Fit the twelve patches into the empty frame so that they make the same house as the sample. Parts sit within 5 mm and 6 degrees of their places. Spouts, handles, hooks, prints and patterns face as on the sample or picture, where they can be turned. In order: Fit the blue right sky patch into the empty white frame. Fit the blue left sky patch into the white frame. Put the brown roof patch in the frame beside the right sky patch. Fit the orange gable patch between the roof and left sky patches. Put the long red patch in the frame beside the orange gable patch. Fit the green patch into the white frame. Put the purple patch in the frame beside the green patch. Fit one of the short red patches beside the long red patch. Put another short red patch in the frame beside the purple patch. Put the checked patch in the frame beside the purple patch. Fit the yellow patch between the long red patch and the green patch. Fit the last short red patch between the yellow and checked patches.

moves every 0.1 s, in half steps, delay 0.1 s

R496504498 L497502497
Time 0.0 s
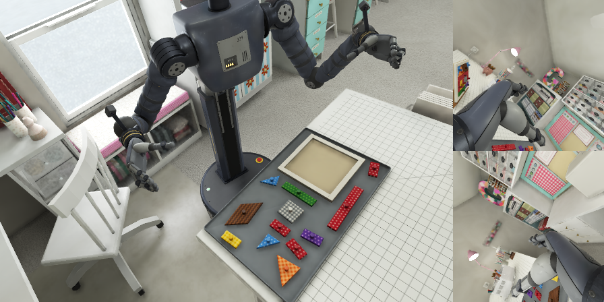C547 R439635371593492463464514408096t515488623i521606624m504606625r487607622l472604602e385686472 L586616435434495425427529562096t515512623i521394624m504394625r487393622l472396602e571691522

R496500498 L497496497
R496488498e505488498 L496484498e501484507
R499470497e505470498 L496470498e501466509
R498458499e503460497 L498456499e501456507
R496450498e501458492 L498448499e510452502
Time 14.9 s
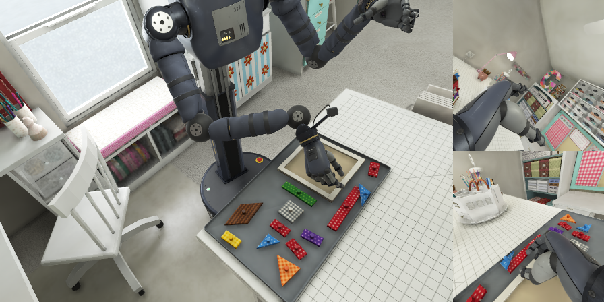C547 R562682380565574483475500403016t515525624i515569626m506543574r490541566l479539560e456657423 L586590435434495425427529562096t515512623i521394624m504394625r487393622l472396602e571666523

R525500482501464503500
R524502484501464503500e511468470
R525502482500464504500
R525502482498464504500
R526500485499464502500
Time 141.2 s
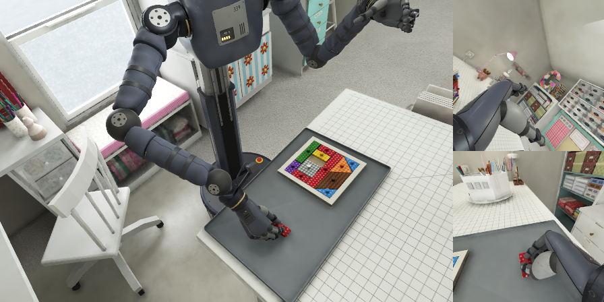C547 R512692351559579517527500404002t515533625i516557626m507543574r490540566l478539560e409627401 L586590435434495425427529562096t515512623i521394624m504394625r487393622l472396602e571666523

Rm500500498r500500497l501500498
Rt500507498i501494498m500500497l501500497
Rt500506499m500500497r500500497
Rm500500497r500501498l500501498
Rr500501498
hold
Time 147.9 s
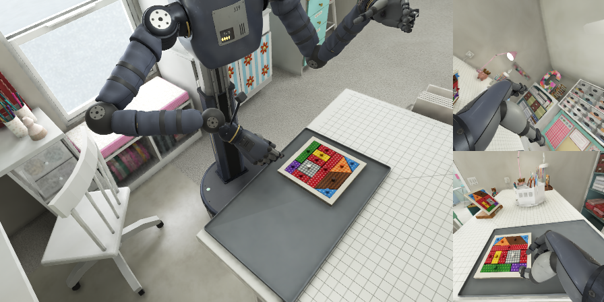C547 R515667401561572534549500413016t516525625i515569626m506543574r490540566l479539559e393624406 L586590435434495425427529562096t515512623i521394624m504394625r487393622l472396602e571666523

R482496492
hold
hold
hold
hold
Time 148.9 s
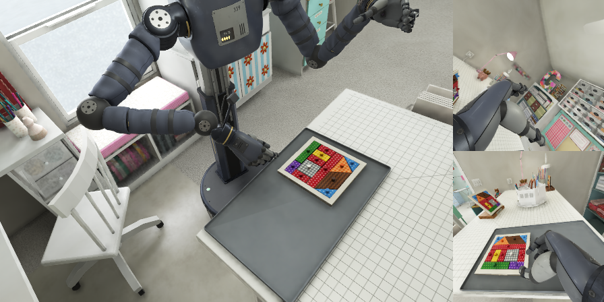C547 R512666401561571536551500414016t516525625i515569626m506543574r490540566l479539559e389619407 L586590435434495425427529562096t515512623i521394624m504394625r487393622l472396602e571666523

hold
hold
hold
hold
hold
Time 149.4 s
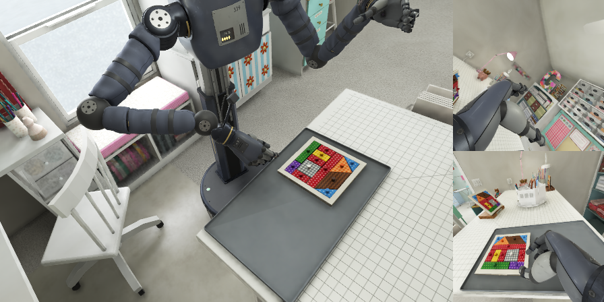C547 R512666401561571536551500414016t516525625i515569626m506543574r490540566l479539559e389619407 L586590435434495425427529562096t515512623i521394624m504394625r487393622l472396602e571666523

done
